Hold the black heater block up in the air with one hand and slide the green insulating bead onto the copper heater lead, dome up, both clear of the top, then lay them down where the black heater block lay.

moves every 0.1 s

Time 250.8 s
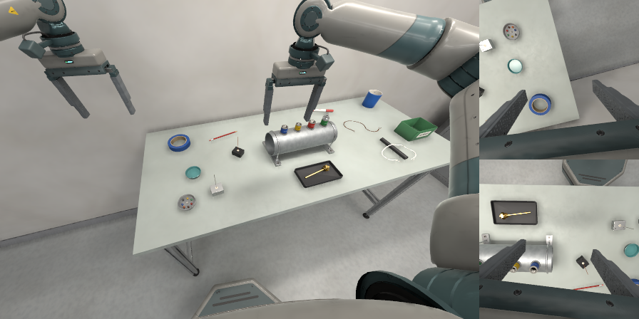C548 R538584368500600500401500485128e614530332 L395579370500600500401500485128e360524293

R500499499 L500499499
R499501499501498500500 L502500498500499500500
R497503500501495499500 L504502497501497499500
R491509501503487498500 L510507493502493497500
R483517504505477496492 L516512489503487495484
R475524505507467493500 L524521484505479492500
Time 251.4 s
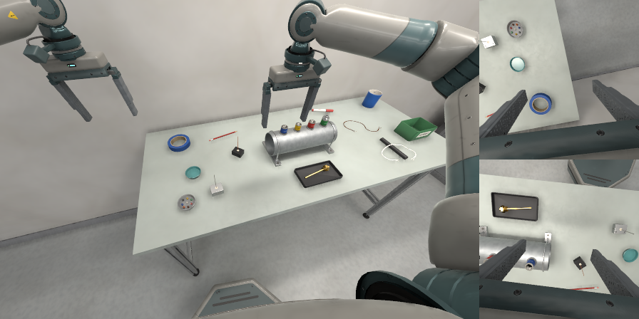C547 R535587369502600503404502473120e611531334 L397581368502600502402503478128e358525291

R470529507508461491492 L533528480506472489460
R468530508508459490500e466509519 L539534477506467485500
R468530509507458489491e465509518 L543535475505464483476
R468530509507458488500e463507517 L544536474503463481500
R468530509506458487492 L545536474502463480477
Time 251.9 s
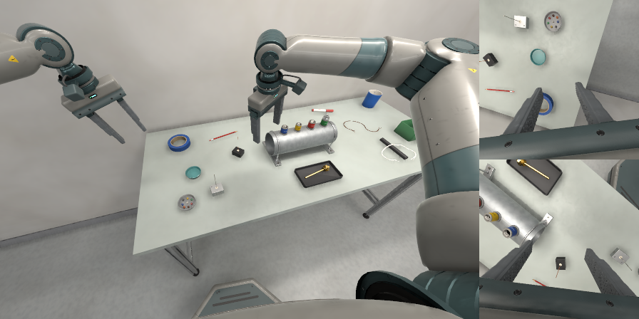C547 R522600373511598517437520425103e598535341 L413594360518597514425523438064e350534282

R467530510505459485500 L544536474501464479500e484525480
R467530510504459484492 L544536474500464478476e485524480
R466529511504460482500 L543536474498465477500e487525482
R466529510503460481497 L543536475497466475495e489529484
R465529510502461480500 L543535475495467474500e492531487
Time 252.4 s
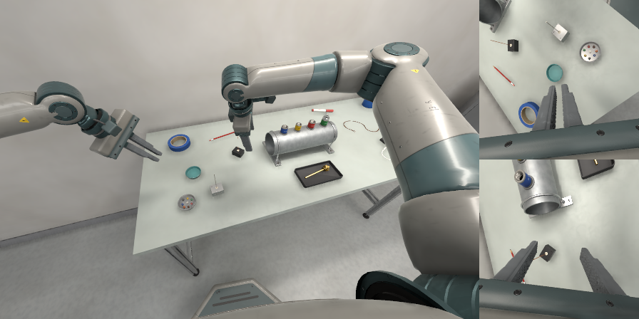C547 R508613378520593531496533406084e578538348 L431610350536589528475538411011e344544274

R464528510501461479500 L542535475494467474500
R465529511501462478500e445509506 L541535475493468473500
R466529512501462477500e445508504 L541536475492469472500
R472532514500463476500e449510502 L537539477491471471500
R480536518499464475500e454515500 L531545480490472470500
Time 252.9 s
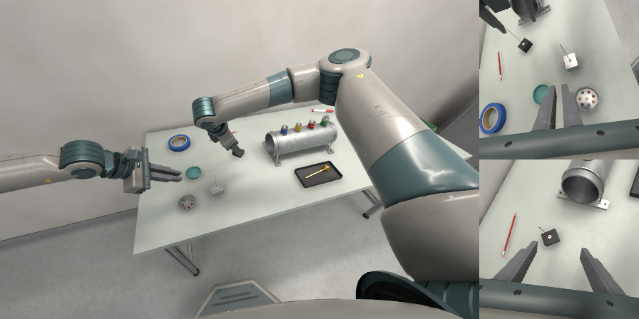C547 R493626383528585545556524421084e555542350 L447626340552576540531527409011e341559269

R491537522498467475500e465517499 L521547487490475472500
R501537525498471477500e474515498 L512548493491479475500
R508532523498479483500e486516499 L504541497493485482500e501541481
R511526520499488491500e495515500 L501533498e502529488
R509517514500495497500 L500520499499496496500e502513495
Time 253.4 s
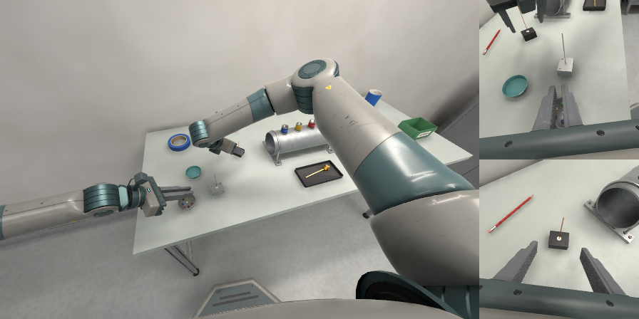C547 R493640392534577554585500448084e545548350 L453643337562562547560500420011e342578261

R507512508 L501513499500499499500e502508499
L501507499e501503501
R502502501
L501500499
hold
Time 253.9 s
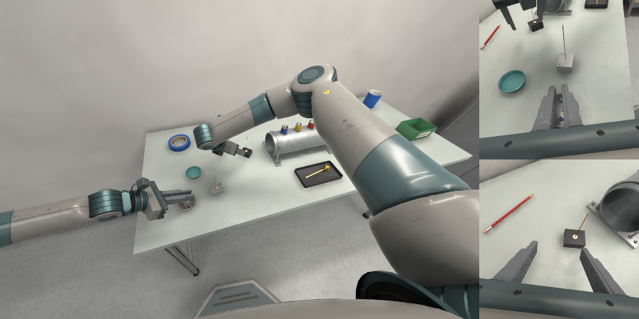C547 R494644395533577555586500449084e546550350 L452647337562562548561500421011e342581261

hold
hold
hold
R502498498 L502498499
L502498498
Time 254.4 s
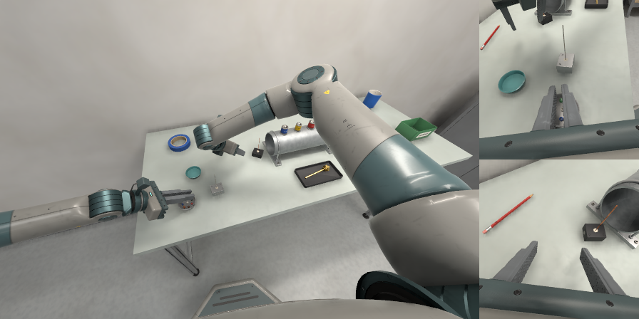C547 R494644395533577555586500449084e546550350 L453647337562562548561500421011e342581261

hold
hold
hold
R502498499
R504498499
R508498498500499500500
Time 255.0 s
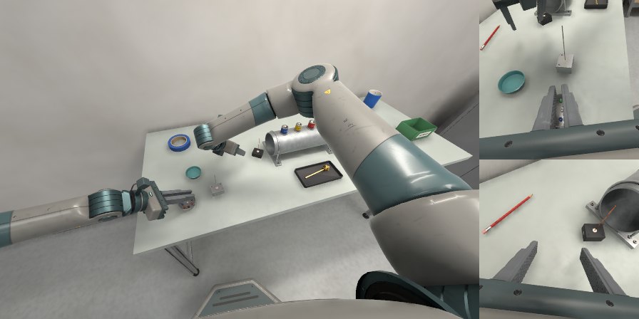C547 R494643395533577555586500449084e546550350 L453647336562562548561500421011e342581261

R516497496500497500500
R524496495500494500500
R531495494500493500500
R535496495500492500500 L502499499
R537498496500492500500
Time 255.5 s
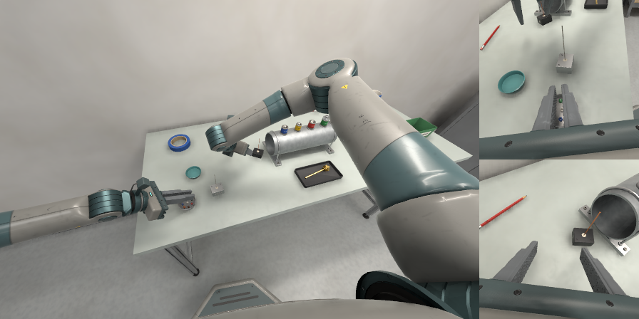C547 R504642393529577557590500455084e557547351 L453647336562562548561500421011e342581261

R537501497500492500500
R535503499500493500500
R533503500500493500500
R525502500500495500500
R518501500e518496497
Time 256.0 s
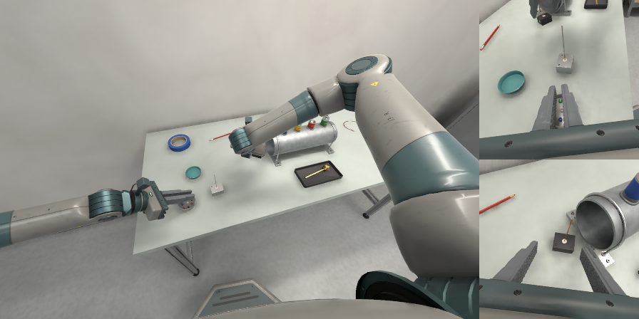C547 R517643393522577560594500465084e573545349 L453647336562562548561500421011e342581261

R509500500500498500500
R504500500
hold
hold
R502501500500501500500 L501502500
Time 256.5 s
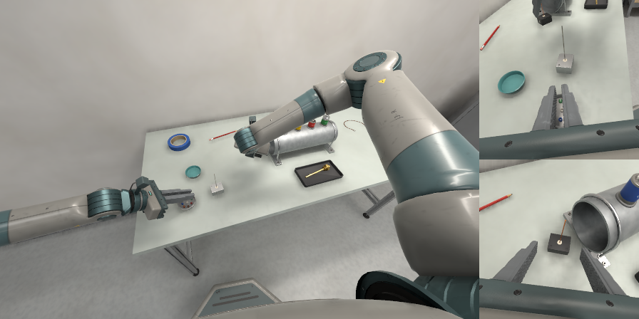C547 R519642393521577561594500467084e576543349 L453646336562562548561500421011e342580261

R503504503500502500497 L501505500
R504509506500503500500 L501509500501500500500
R505514510500504500490 L501511500
R505517512 L501511500
R506518513501502500495 L501509500
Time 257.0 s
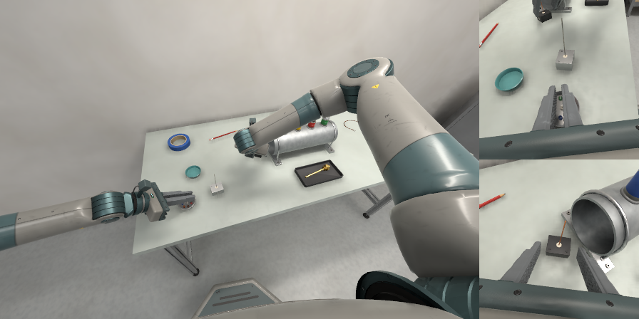C547 R521647397524577560593500463066e574546349 L453650337562561548561500421011e342583261

R506515512 L501507499
R506513509e504517500 L501505499
R504508506500500501500 L501504499
R503505504
hold
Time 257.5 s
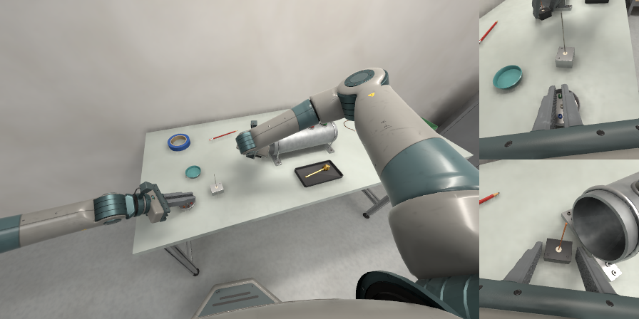C547 R522652400524577560593500463066e575552349 L452652337563561548561500421011e342584261

R501500500500500500497 L501501499
R500499499500500500497
R500499499500500500477 L501501499500500500496
hold
hold
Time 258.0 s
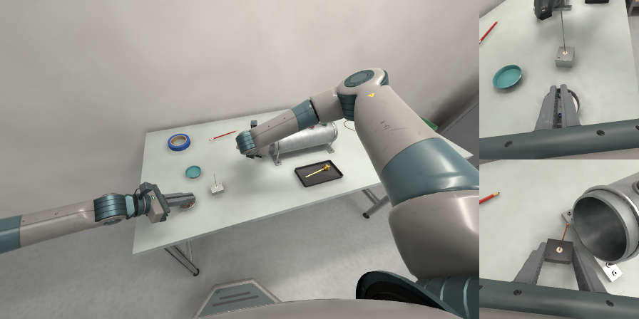C547 R522652400524577560593500463050e575552349 L453652337563561548561500421007e343584260

hold
R501499499500500500492
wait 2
R501497499 L501498499
R501493499 L501495499
R501485499500498500500 L501487499
R499477498501494500500 L502479499498499500500
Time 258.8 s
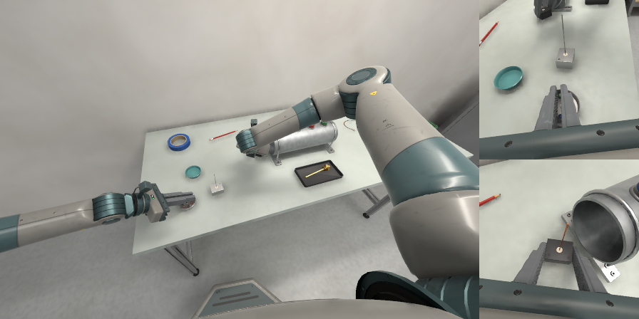C547 R522650400524577560593500464050e576551349 L453650337563561548561500421007e342584260

R494469492501486500500 L504468502490496496500e499475515
R487464483500478500500 L508460508479491492500
R479466474500472500500 L516455519468486489500
R474470468500469500500 L525455528460482488500
R470475464500468500500 L532456535456479489500
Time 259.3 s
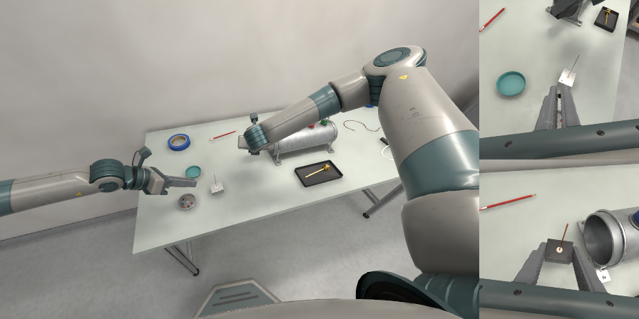C547 R515637392502576565600500497050e584540347 L458634344564569535571465439007e344572272

R469476462500468500500 L535457537454478491500e537470570
R469476462499469500500 L537457537453476493500e545469571
R471477463500470500500 L537457535453475496500
R475480469500475500500 L538457535454474499500
R481485476500481501500e511494495 L537457535454473502500
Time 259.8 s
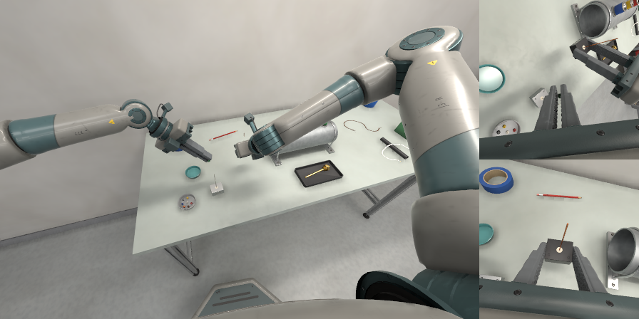C547 R502628377476576560592499539050e590532344 L472617360562578506578438502007e362559300

R488490485500488501500e511502496 L537457535454472505500
R493494491499493501500e510508498 L536457534455471507500
R497497495500496500500e506507499 L536458532457472510500
Re503504500 L534459530460473512500
L535467523463475514500
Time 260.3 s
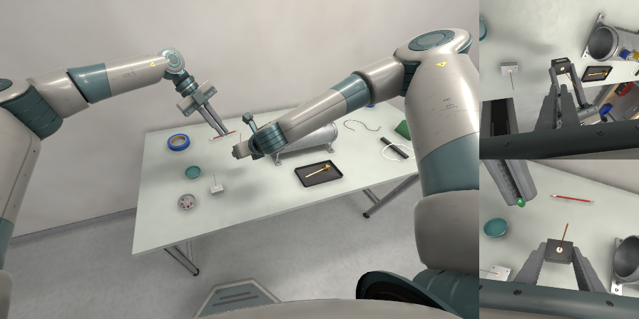C548 R499626374470576557588500547050e593532342 L487599374555580477570471565007e392545321

L535475514467477515500
L530488503474482512500
L522498495483488509500
L513503492
L507504493497497502500
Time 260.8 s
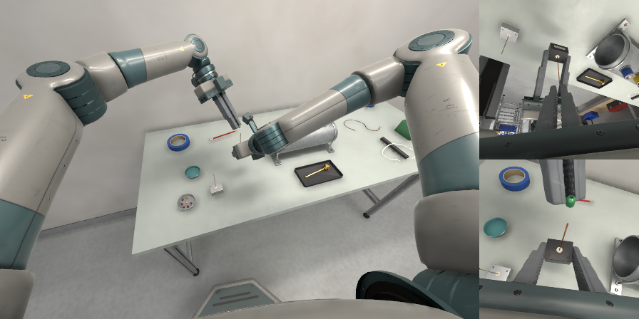C548 R499626374470576557588500547050e593532342 L497596375549579464556503583007e414541329

L503502495
hold
hold
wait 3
R498498498 L498499498
L497499497
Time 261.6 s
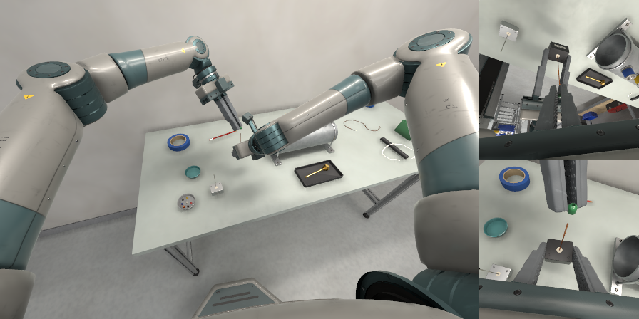C548 R499626374470576557588500547050e593532342 L498596374550579464555503583007e414541329

hold
L498499498
R499499499
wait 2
L500501498
L500503499
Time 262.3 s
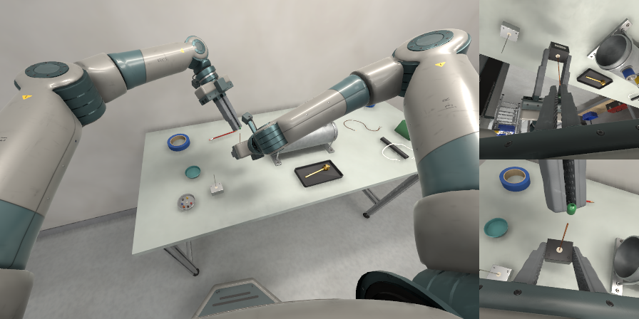C548 R499626374470576557588500547050e593532342 L498597374550579464555503583007e414541329

L500506499
L500508499499499500500
L500509499
L500509499
L500507499
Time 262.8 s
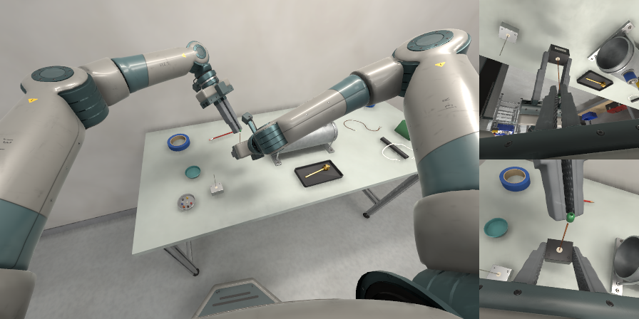C548 R499626374470576557588500547050e593532342 L498600374550579463555504584007e414543329

L499506498
L499505498
L499505498
L499504499
L500504499
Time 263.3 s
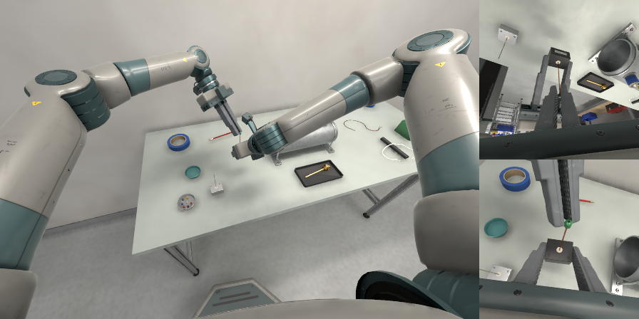C548 R499626374470576557588500547050e593532342 L498603374550579463555504584007e414545329

L500505499
L500507498
L499512498
L499517498
L499524498
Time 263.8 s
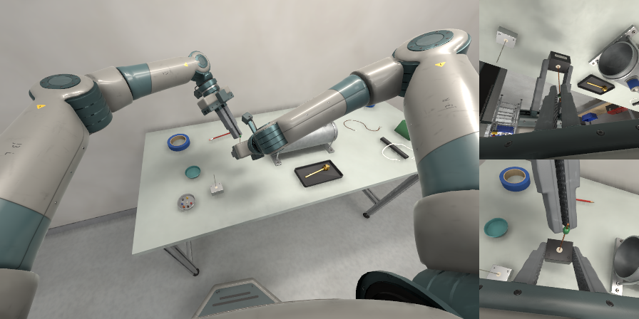C548 R499626374470576557588500547050e593532342 L498607374550579463555504584007e414547330

L499528499
L500529499
L500527499
L500521499
L499514498
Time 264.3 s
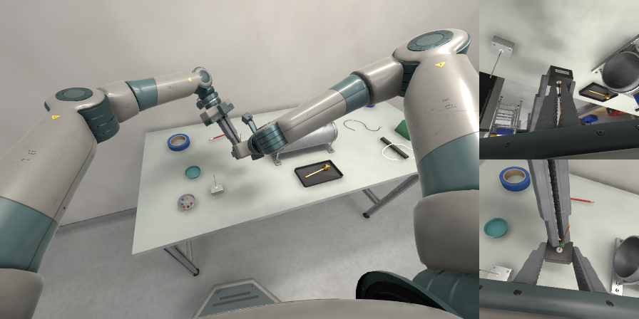C548 R499626374470576557588500547050e593532342 L498619374550578463555504584007e415554330

L499507498
hold
hold
hold
L500499499500500500511
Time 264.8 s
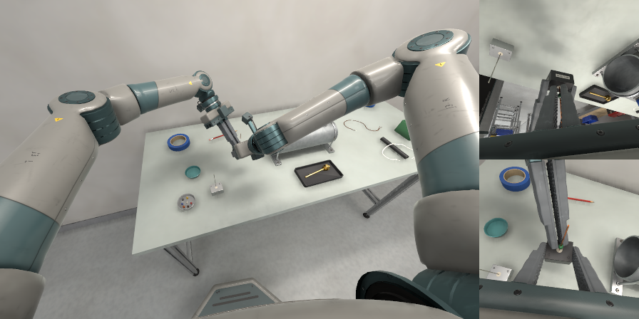C548 R499626374470576557588500547050e593532342 L498621374550579463555504584008e415555330

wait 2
L499499498
hold
L497498499
R500499500500501500500 L493497502
R501500502500503500500 L484494508
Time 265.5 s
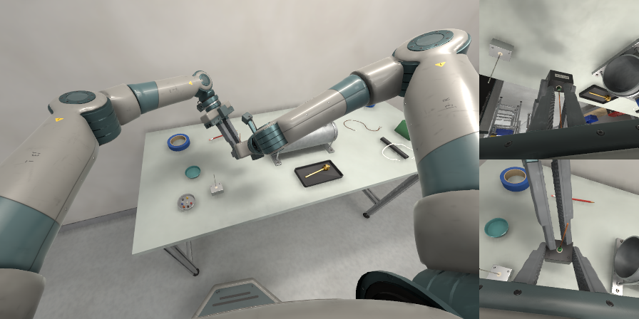C548 R499626374470576557588500547050e592532342 L498620375550578463555504584018e415555330

R503503506500506500500 L474491512
R506510517500514500500 L465485512
R510517528500523500500 L459482509
R515524539500532500500 L456479507
R517527545501538500500 L455479505
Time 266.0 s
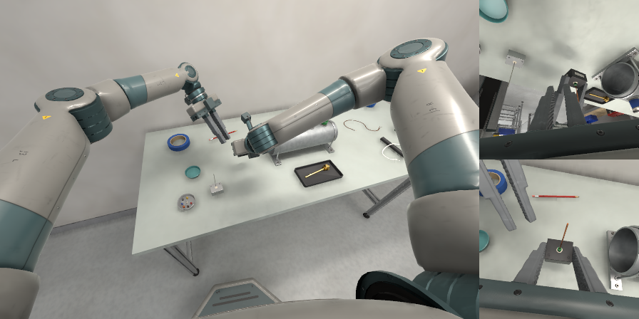C548 R502631383484577562597500525050e587537345 L484615380550579464555504584018e410553329

R518529547501540500500 L458480504
R518531545501540500500 L462482502
R514533534501537500500 L473486501
R510534521501531500500 L482491500
R505530509501520500500 L492495499
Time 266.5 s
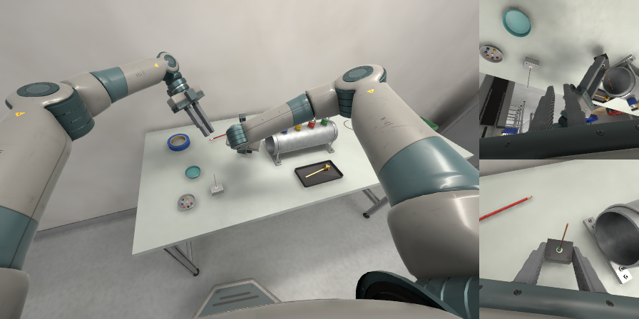C548 R509645400519577561596500471050e571552349 L470608381550578464555504584018e404549326

R502523503501510500500
R501515500
R500508499e494506500
R500503499
R500500499
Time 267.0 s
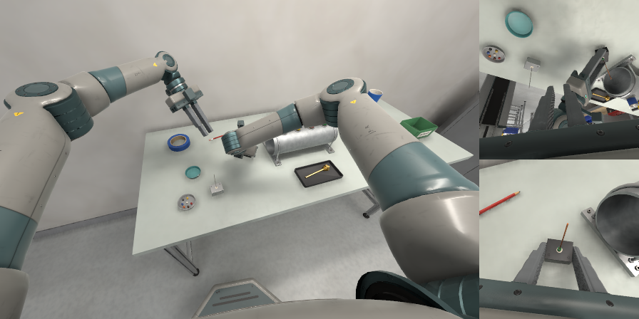C548 R510653401524576560593500463050e566558350 L469609382550578463555504584018e404549326

hold
hold
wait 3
L502499498
hold
hold
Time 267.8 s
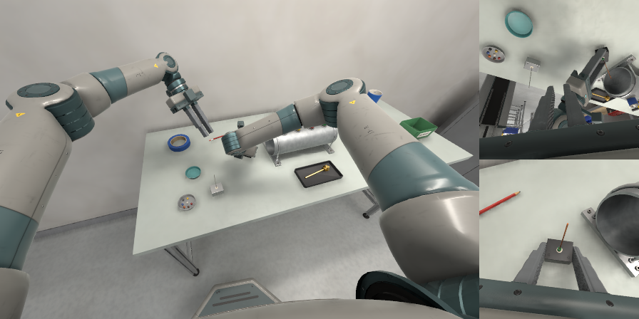C548 R510653401524576560593500463050e566558350 L469609382550578463555504584018e404550327

hold
L500499499
hold
hold
R500499499
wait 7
R500499499500500500523
hold
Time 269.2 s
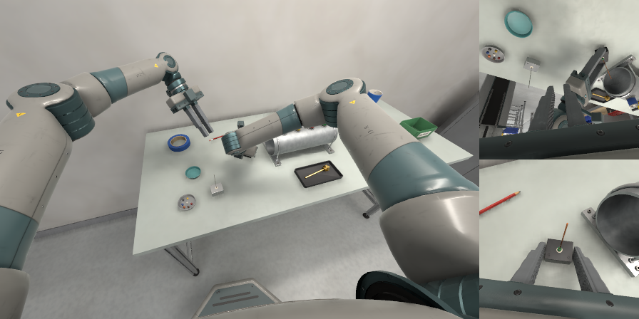C548 R510653401524576560593500463070e566558350 L469609382550578463555504584018e404550327

hold
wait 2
R500497497
R499494494
R497486489
R494478483
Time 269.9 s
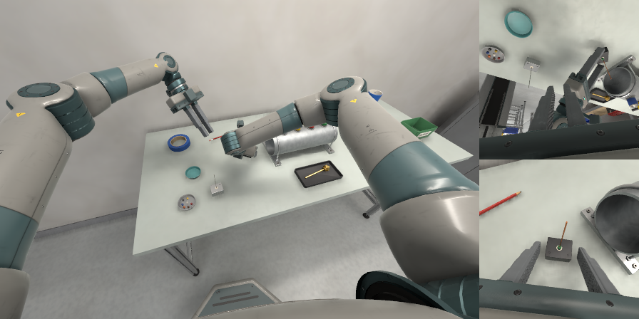C548 R509651399524576560593500463073e566557350 L469609382550578463555504584018e404550326

R490466475
R488457468
R487449465
R487446465
R488449468e490466498
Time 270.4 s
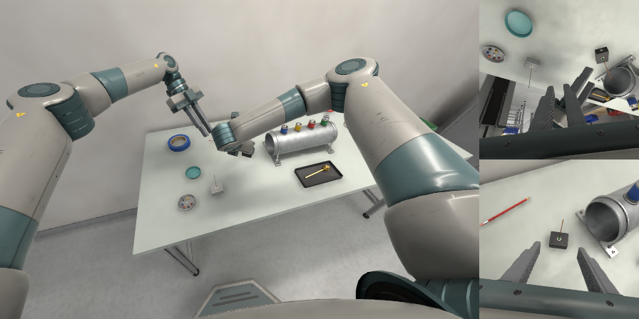C548 R504632386523576560593501463073e565546350 L469609382550578463555504584018e404550327

R490456473e492472498
R493469481e491479498
R496480488e496490499
R498491494e497497500
Re498500500
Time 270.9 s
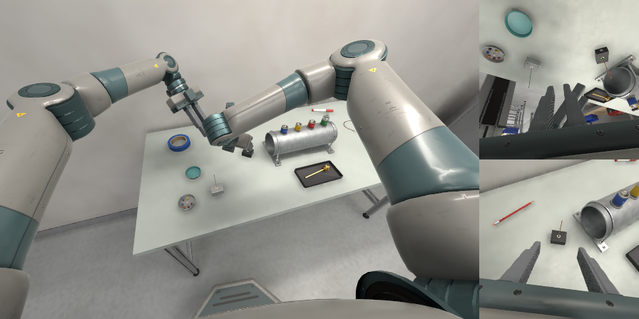C548 R501622380524576560593500463073e563538349 L469609382550578463555504584018e404550327

hold
hold
hold
hold
hold
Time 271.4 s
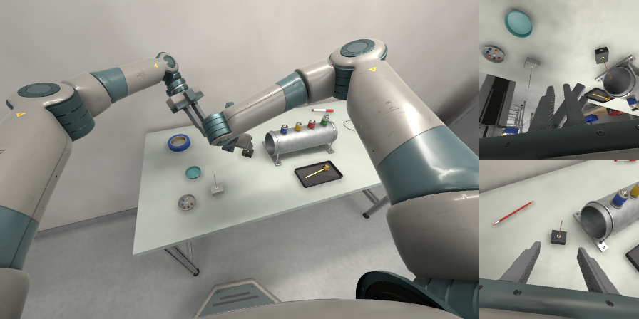C548 R501622380524576560593500463073e563537349 L469609382550578463555504584018e404550327

hold
R501499499
hold
hold
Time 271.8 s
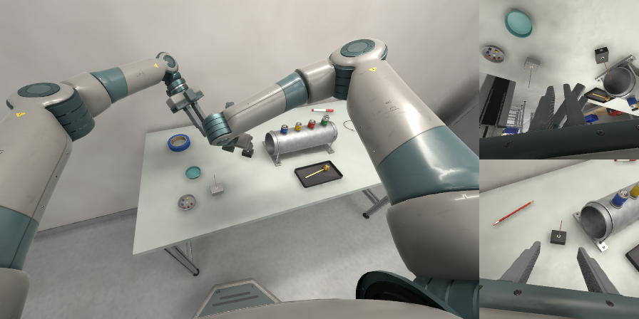C548 R501622380524576560593500463073e563537349 L469609382550578463555504584018e404550327

R501499499
hold
hold
hold
hold
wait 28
done
